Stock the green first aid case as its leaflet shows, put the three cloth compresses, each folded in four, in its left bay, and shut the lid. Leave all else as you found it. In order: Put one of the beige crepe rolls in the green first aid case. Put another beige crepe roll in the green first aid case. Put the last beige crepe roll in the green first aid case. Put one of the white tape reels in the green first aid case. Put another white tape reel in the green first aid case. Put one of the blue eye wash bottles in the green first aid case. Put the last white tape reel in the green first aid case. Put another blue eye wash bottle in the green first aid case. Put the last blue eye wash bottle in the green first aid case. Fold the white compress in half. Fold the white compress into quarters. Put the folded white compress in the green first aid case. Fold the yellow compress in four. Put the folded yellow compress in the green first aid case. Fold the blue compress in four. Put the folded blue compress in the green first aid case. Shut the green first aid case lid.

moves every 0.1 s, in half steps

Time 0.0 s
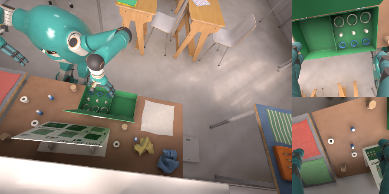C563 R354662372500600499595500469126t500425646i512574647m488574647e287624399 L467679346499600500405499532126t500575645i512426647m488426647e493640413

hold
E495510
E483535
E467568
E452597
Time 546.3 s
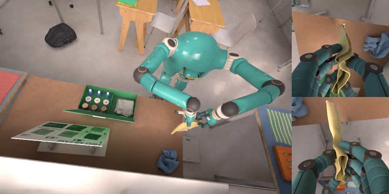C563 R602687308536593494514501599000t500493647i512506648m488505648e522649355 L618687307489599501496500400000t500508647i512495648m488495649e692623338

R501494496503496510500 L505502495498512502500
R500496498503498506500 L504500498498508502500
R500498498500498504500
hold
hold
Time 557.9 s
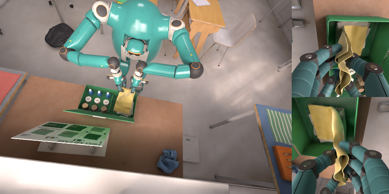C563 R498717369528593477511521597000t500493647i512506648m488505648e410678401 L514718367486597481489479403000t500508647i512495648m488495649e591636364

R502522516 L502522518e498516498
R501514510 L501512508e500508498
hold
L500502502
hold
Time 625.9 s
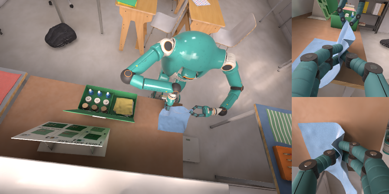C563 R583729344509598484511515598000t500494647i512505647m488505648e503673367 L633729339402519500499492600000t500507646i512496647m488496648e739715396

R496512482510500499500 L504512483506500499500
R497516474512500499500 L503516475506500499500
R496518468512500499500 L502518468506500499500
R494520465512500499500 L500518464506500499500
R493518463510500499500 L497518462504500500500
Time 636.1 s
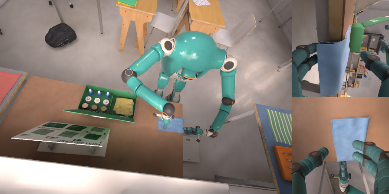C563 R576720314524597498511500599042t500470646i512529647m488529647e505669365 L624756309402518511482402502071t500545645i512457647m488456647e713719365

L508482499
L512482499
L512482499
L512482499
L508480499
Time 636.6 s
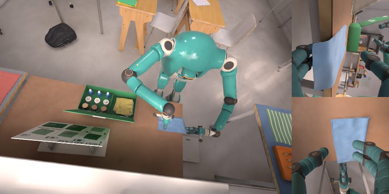C563 R576720314524597498511500599042t500470646i512529647m488529647e505669365 L627752308402518511482402502071t500545645i512457647m488456647e717717365

L508478499
L506478499
L504480498
L502482498
L502486498
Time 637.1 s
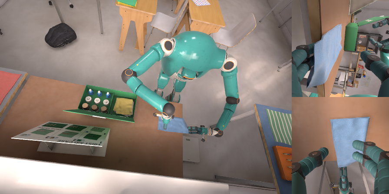C563 R576720314524597498511500599042t500470646i512529647m488529647e505669365 L629746308402518511482402502071t500545645i512457647m488456647e720715365

L502492500
hold
hold
hold
L500502500
L500506500
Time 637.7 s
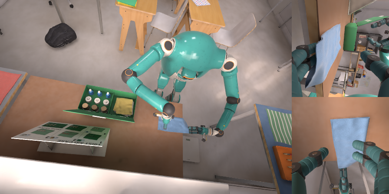C563 R576720314524597498511500599042t500470646i512529647m488529647e505669365 L629745308402518511483402502071t500545645i512457647m488456647e720714365

L502512500
L504518501
L506522501
L506524499
L504524500
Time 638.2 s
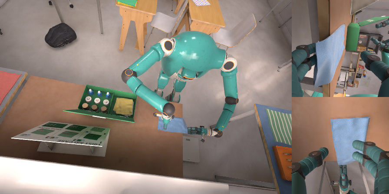C563 R576720314524597498511500599042t500470646i512529647m488529647e505669365 L630751308402517511483402502071t500545645i512457647m488456647e718716366

L502522500
L502524500
L502524500
L500524500
L498524500
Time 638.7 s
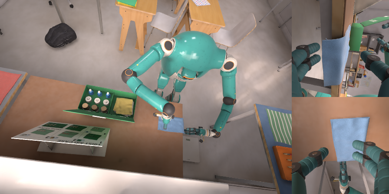C563 R576720314524597498511500599042t500470646i512529647m488529647e505669365 L630757308402517511483402502071t500545645i512457647m488456647e715718366

L498522500
L500518500
L500514500
L500510500
hold
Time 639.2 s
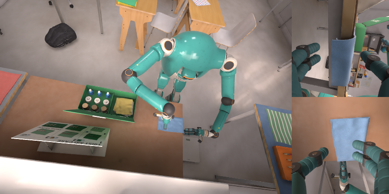C563 R576720314524597498511500599042t500470646i512529647m488529647e505669365 L630761308402517511483402502071t500545645i512457647m488456647e712720365

hold
hold
hold
hold
hold
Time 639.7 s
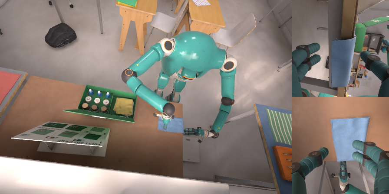C563 R576720314524597498511500599042t500470646i512529647m488529647e505669365 L630761308402518511483402502071t500545645i512457647m488456647e712720365

hold
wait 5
L498500500500500502500
L496500499500500504500
L494500499501500508500
L492500499501500512500
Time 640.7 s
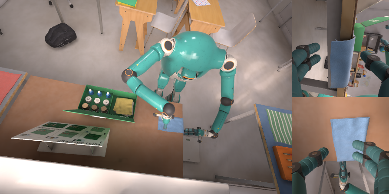C563 R576720314524597498511500599042t500470646i512529647m488529647e505669365 L630761308402514511486401501071t500545645i512457647m488456647e710721365

L490502499502500514500
L490502497502500514500
L490498497502500514500
L490494499502500514500
L492494501502500514500
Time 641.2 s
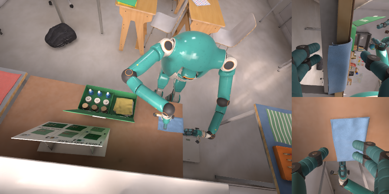C563 R576720314524597498511500599042t500470646i512529647m488529647e505669365 L627760307401501511499400500071t500545645i512457647m488456647e703723364

L494494501502500514500
L494492501501500512500
L496490500501500508500
L498490500501500506500
L498490500500500504500
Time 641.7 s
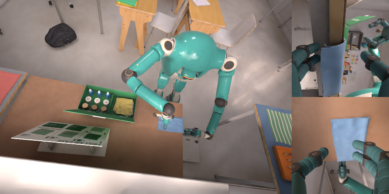C563 R576720314524597498511500599042t500470646i512529647m488529647e505669365 L626758307401491511509400499071t500545645i512457647m488456647e699724363

L500490500
L502490500500500502500
L504490500
L504490500
L508494499
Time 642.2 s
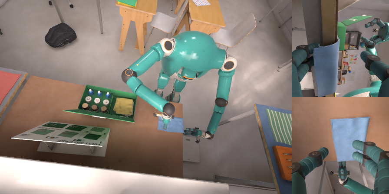C563 R576720314524597498511500599042t500470646i512529647m488529647e505669365 L626755307401490511510401499071t500545645i512457647m488456647e701724364

L510496499
L512496499
L512496499
L510496499
L510496499
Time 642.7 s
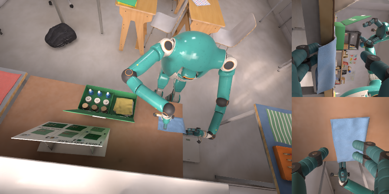C563 R576720314524597498511500599042t500470646i512529647m488529647e505669365 L629754307401490511510401499071t500545645i512457647m488456647e703724364

L510494499
L510494499500500498500
L508496499
L506498499500500498500
L502498500
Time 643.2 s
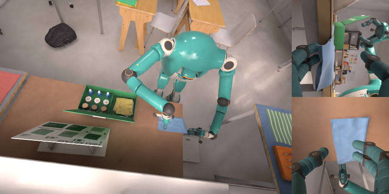C563 R576720314524597498511500599042t500470646i512529647m488529647e505669365 L631753307401491511509400499071t500545645i512457647m488456647e705723365

hold
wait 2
L500498500
L502498500500500502500
L504496500501500506500
L506492499501500510500
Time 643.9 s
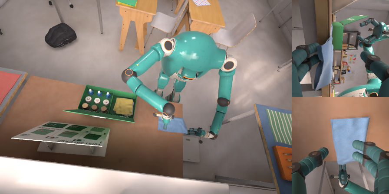C563 R576720314524597498511500599042t500470646i512529647m488529647e505669365 L632752307401488511512401499071t500545645i512457647m488456647e705723365

L508490499501500510500
L508490499501500510500
L506490499501500508500
L504488500501500508500
L502488500501500506500
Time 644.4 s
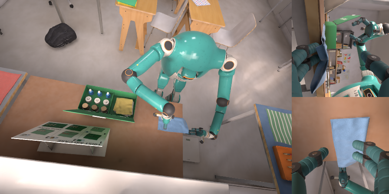C563 R576720314524597498511500599042t500470646i512529647m488529647e505669365 L634748307403480511520402498071t500545645i512457647m488456647e703724364

L502488500501500506500
L500488500501500506500
L498488500
L496488500500500502500
L498488500
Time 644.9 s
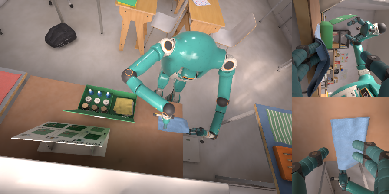C563 R576720314524597498511500599042t500470646i512529647m488529647e505669365 L633745307403476511523403497071t500545645i512457647m488456647e704724365

L498492500500500502500
hold
L500498498
hold
hold
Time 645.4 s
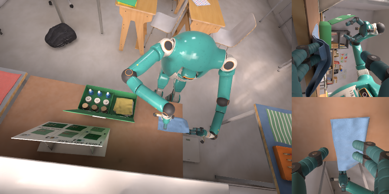C563 R576720314524597498511500599042t500470646i512529647m488529647e505669365 L633744306404476511524403497071t500545645i512457647m488456647e704724365

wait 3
L502500502
L506500501
L508500499
L508500497
L510500497
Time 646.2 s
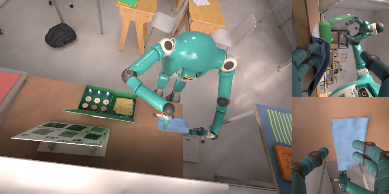C563 R576720314524597498511500599042t500470646i512529647m488529647e505669365 L635744306404476511524403497071t500545645i512457647m488456647e704724365

L510500499
L508502499
L506502499
hold
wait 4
L498500500
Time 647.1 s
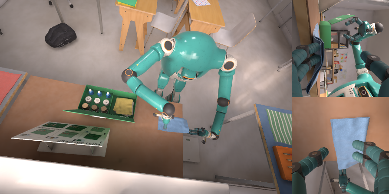C563 R576720314524597498511500599042t500470646i512529647m488529647e505669365 L637744306404476511524403497071t500545645i512457647m488456647e705723365

L494500501
L490498503
L490500503
L490502501
L488502499
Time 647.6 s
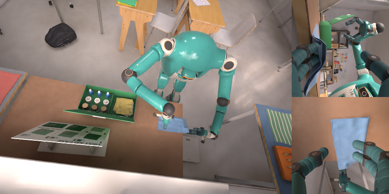C563 R576720314524597498511500599042t500470646i512529647m488529647e505669365 L634744306404476511524403497071t500545645i512457647m488456647e704724365

L490500501
L494500501
L496502500
hold
hold
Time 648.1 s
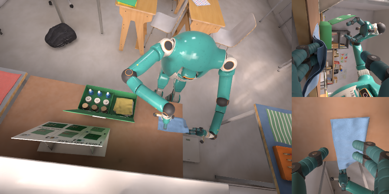C563 R576720314524597498511500599042t500470646i512529647m488529647e505669365 L633745307404476511524403497071t500545645i512457647m488456647e703724365

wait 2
Lt500498500i500502500m500502500
L502500500500500498500t500494500i500504500m500504500
L502502500500500496500t500499500i500501500m500501500
L500504500t500495500i500504500m500504500
L500506500500500498500t500497500
L500506500500500498500i500502500m500502500
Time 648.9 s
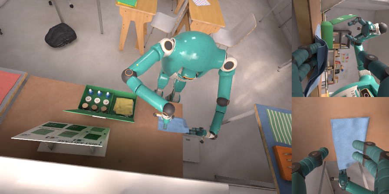C563 R576720314524597498511500599042t500470646i512529647m488529647e505669365 L633745307403478511522402498063t500540645i512460647m488460647e704724365

L502504500500500496500t500494500i500505500m500505500
L502504500t500495500i500505500m500505500
L502506500500500498500i500505500m500505500
L500506500500500498500t500496500i500505500m500505500
L500504500500500496500t500499500i500501500m500501500
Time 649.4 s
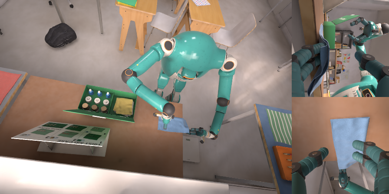C563 R576720314524597498511500599042t500470646i512529647m488529647e505669365 L633747306403480511520402498051t500534645i512466647m488466647e704724365

L500504500t500496499i500503499m500503499
L502506500500500498500t500497500i500504500m500504500
L502506500500500498500t500498500i500502500m500502500
L500504500500500498500t500495500i500504500m500504500
L498504500500500496500i500505500m500505500
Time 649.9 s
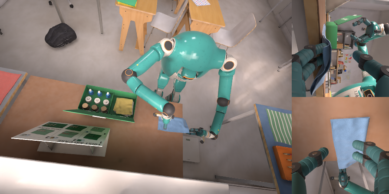C563 R576720314524597498511500599042t500470646i512529647m488529647e505669365 L633748306402483511517402498043t500530645i512470647m488469647e704723365

L498504500t500496500
L500504500500500498500t500496500i500505500m500505500
L498504500500500498500t500496500i500505500m500505500
L498504500500500498500t500496500i500505500m500505500
L500506500500500496500t500496500i500505500m500505500
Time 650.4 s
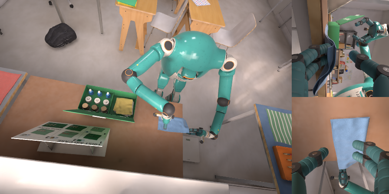C563 R576720314524597498511500599042t500470646i512529647m488529647e505669365 L633749307402485511515401498029t500523645i512477646m488477646e705723365

L500506500t500496500i500505500m500505500
L500504500500500498500t500496500i500504500m500505500
L498504500500500498500t500499500i500501500m500502500
L498504500500500496500t500495499i500504499m500504499
L500506500t500496500i500505500m500505500
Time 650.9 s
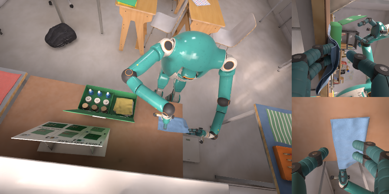C563 R576720314524597498511500599042t500470646i512529647m488529647e505669365 L632751307401488511512401499020t500519645i512482646m488482646e705723365

L500508500500500498500
L498506500500500498500t500497501i500504501m500504501
Lt500498500i500501500m500501500
Lt500499500i500501500m500502500
Lm500501500
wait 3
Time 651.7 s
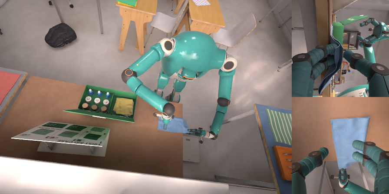C563 R576720314524597498511500599042t500470646i512529647m488529647e505669365 L632752307401489511511401499010t500514645i512487647m488487647e705723365

L500504500t500496500i500505500m500506500
L498508500
L498506500t500496500i500505500m500506500
Lt500496500i500505500m500506499
Lt500496500i500505500m500506499
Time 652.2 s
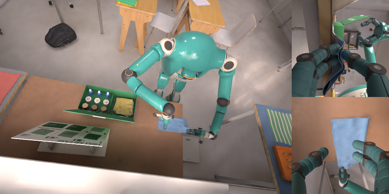C563 R576720314524597498511500599042t500470646i512529647m488529647e505669365 L632753307401489511511401499000t500510646i512492647m488493647e704723364

Lt500495500i500506500m500506500
L500500500t500499499i500507499m500506499
Lt500496498i500504498m500504498
Lt500491497i500507497m500507497
Lt500487496i500508496m500509496
Li500509496m500509496
Lt500489495
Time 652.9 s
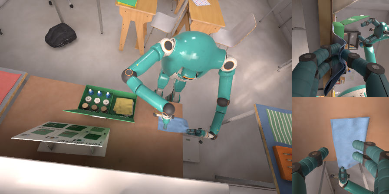C563 R576720314524597498511500599042t500470646i512529647m488529647e505669365 L632753307401489511511401499000t500510647i512493648m488494648e704723364

hold
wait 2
R498498502 L498496500500500496500
R496494502 L496490500499500492500
R494488503500500498500 L494482501498500484500
R494484503500500496500 L492476501497500476500
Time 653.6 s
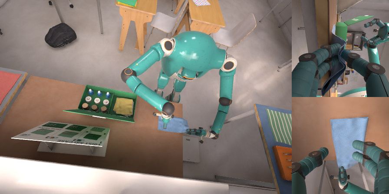C563 R575718314525597498511500599042t500470646i512529647m488529647e504669365 L631751307401498511502400500000t500510647i512493648m488494648e708722366

R493482505499500494500 L492468501497500472500e556466499
R491482505499500494500 L490466501497500472500e554458493
R491482505497500494500 L488466501496500470500
R491482505499500494500 L488466501496498470500
R491480505499500494500 L486462502496500470500
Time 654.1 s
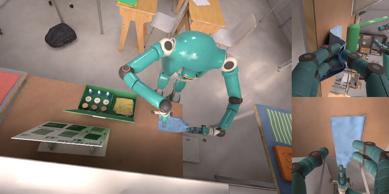C563 R572713315531595497511500599042t500470646i512529647m488529647e501667369 L628742307404526510474404503000t500510646i512493648m488494648e722711364

R491480505499500494500 L482460502496500470500
R491480507499500494500 L478456503496500470500
R491482507499500492500 L474452505496500470500
R491482505499500492500 L472450503496500470500
R491480505499500492500 L472448503496500470500
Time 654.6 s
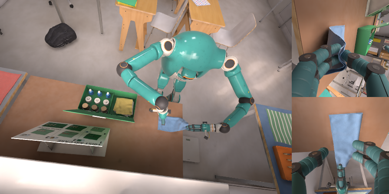C563 R570707317537593495511500599042t500470646i512529647m488529647e497665373 L622730308415553509448415506000t500510646i512493648m488494648e726693354

R491482505499500492500 L470448506498502470500
R491482505499500492500 L470448506498502470500
R491480507499500492500 L470450506496500470500
R491480507499500492500e486486518 L470450506496500470500
R493480507499500492500 L471450508496500470500e455436461
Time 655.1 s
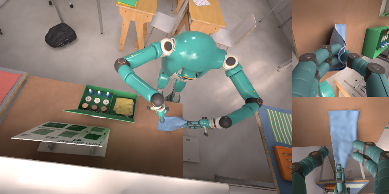C563 R568702319544590495511500599042t500470646i512529647m488529647e494663377 L614717310434575508426433508000t500509646i512494648m488494648e720675343

R493480505499502492500 L471452508496500470500e449436464
R493480505499502492500 L471452508496500470500
R493484507499500490500 L471456508498500468500
R493482507499502490500 L470454506496500468500
R493480507499502492500 L471454508496500470500
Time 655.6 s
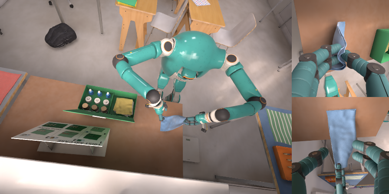C563 R566697320551586493513500599042t500470646i512529647m488529647e491661382 L607705312458591505410458510000t500509646i512494648m488494648e704659334

R495480507499502492500 L475456507497496472500
R495480507499502490500 L479458507499494474500
R495480507499504490500 L485462506501488478500
R495482505499504492500 L491464505502482482500
R497482504499504492500 L497466504502476484500
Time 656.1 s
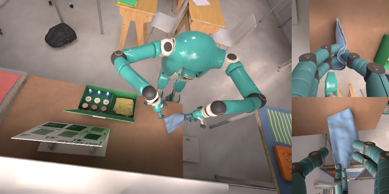C563 R564691322558581491516500599042t500470646i512529647m488529647e488659387 L603694314478597502403478499000t500509646i512494648m488494648e689647331

R499482504497504490500 L500468504502474486500
R499480504497504490500 L500470502502474486500
R499482504499504492500 L500470502504474485500
R499482504499504492500 L500470502504474487500
R498484502499504492500 L502474502503478490500
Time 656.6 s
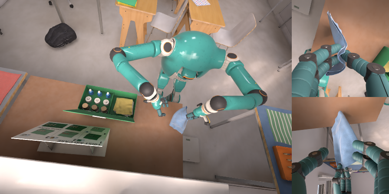C563 R564686323564576487520500598042t500470646i512529647m488529647e486658391 L604686314490600501404491474000t500509646i512494648m488494648e682639332

R500490502499504494500 L502482502501484492500
R500494502500502496500 L500488502501490494500
hold
hold
hold
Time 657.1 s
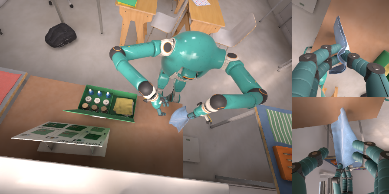C563 R564685323565574486521500598042t500470646i512529647m488529647e485658393 L604684315494600501405494468000t500509646i512494648m488494648e679637332

hold
R500500500500502500500 L500500500500496500500
R502498500 L502500500500492500500
R502498500500502498500 L502498500500484498500
R504496500498502496500 L504498500500478498500
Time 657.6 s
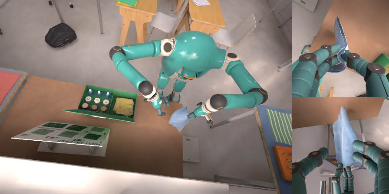C563 R565685323566574485522500597042t500470646i512529647m488529647e485658393 L604683314494600500409495460000t500509646i512494648m488494648e679636332

R504496500498504496500 L504500501498474496500
R504496500 L504500501498472496500
R504496500500502496500 L504500501500470496500
R504496500500504496500 L504500500500470496500
R504498500500504496500 L504498500500470496500e497486504
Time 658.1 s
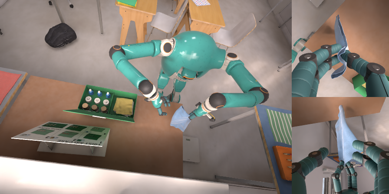C563 R566683323568571482526500597042t500470646i512529647m488529647e485657394 L605683315498600498423497436000t500509646i512494648m488494648e679635333

R504496500498504496500 L504498501500470496500
R506496499 L506500501500470496500
R506496499500504498500 L504498501500472496500
R506498499500504496500 L504500500500472496500
R504498500500504496500 L504500500500472496500
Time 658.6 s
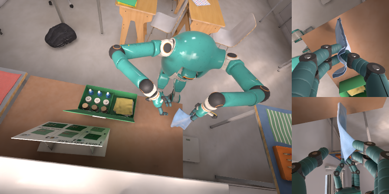C563 R567682323569569479529500596042t500470646i512529647m488529647e484657395 L607683315502600498443499418000t500509646i512494648m488494648e678632334

R506498499500504496500 L504500501500470496500
R508498499498502496500 L504498501500470496500
R506498499498502496500 L504498500498472496500
R506498499500504496500 L504500500498472496500
R508498499500504496500 L504500500500470496500
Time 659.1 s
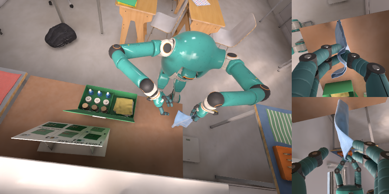C563 R569682323571566476532500595042t500470646i512529647m488529647e484657396 L608683315507600498468500405000t500509646i512494648m488494648e677630334

R508498499498504496500 L504500500500470496500
R508500499 L504500500500470496500
R508500497500502498500 L504500500500470496500
R508498497500504496500 L502500500500472498500
R508498499498504496500 L500500500500472498500
